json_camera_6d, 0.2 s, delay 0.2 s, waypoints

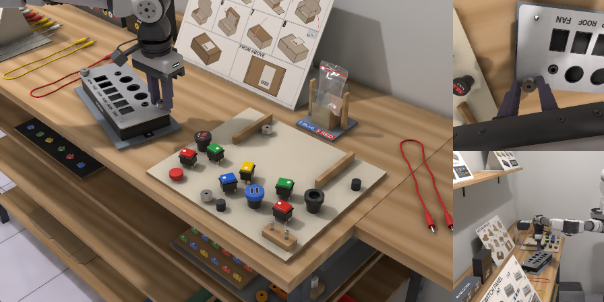R -140 -108 1267, 3 80 60, -75 -38 55, 29. Base. Camera 736, -4 -80 -60
{"arm": {"position": [-0.140, -0.108, 1.267], "rotation": [-0.664, 0.461, -0.589, -0.747, -0.380, 0.546], "gripper": 0.029}, "base": [0.000, 0.000, 0.000]}

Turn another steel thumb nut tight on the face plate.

{"arm": {"position": [-0.140, -0.108, 1.267], "rotation": [0.219, 0.581, -0.784, -0.975, 0.158, -0.156], "gripper": 0.029}, "base": [0.000, 0.000, 0.001]}
